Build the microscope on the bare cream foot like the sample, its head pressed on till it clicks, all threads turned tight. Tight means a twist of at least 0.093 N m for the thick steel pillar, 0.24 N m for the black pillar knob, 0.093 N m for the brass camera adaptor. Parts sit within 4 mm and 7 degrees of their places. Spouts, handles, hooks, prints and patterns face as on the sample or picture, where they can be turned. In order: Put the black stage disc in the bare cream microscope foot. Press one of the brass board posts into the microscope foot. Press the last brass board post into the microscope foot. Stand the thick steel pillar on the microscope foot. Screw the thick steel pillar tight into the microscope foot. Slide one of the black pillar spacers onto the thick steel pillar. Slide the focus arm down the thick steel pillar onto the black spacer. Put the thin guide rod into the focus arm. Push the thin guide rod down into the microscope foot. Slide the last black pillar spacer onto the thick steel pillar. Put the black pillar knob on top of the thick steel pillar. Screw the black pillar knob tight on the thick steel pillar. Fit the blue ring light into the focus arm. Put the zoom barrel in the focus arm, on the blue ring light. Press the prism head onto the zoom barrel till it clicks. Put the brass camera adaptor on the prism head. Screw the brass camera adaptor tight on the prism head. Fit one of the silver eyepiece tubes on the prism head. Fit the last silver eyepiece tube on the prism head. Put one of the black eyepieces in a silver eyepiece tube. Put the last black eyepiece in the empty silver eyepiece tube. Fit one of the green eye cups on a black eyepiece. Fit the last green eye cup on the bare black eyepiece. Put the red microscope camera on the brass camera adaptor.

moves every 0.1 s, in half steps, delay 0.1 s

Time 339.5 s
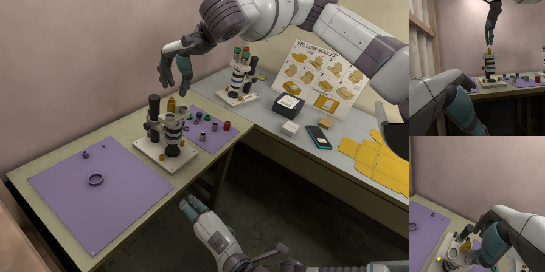C541 R491590409500600499428500570042t521526653i534590655m509590654e600537469 L521651338495573568578545457119t521514652i530370654m506370654e624658216

R561556548500480500500e604532529
R564566550499476498500e613532526
R563572548499474498500
R558578545500472500500
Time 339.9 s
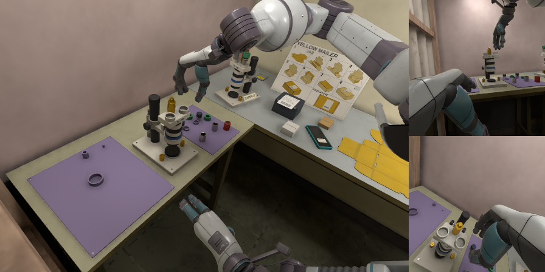C541 R506604420501600499417501556043t521526653i534590655m509590654e622544473 L521651339495573568578545457119t521514652i530370654m506370654e624658216

R550586540500472500500
R542592534500472500500
R533596527500476500500
R524592519500480500500e540518499
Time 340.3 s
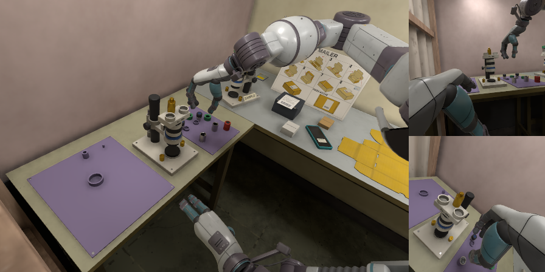C541 R515620426501600500409501540043t521526653i534590655m509590654e639551473 L521651339495573568578545457119t521514652i530370654m506370654e624658216

R517586511500486500500
R509570507500492500500
R506558504500496500500
R503542501
